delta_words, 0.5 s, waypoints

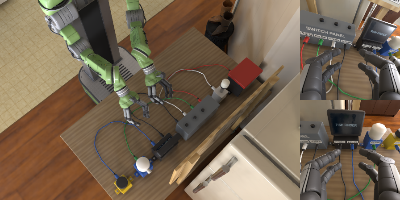R -62 1317 443, 49 61 -62, -74 -8 -67, 40, tips 19 -28 146, 18 28 147, -18 28 147, -18 -28 147. L 48 1317 547, 43 58 -69, -71 -26 -66, 40, tips 19 28 147, 18 -28 147, -18 -28 147, -18 28 147. Base. Camera 1469, -1 92 38, 100 2 0

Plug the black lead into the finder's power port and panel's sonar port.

done
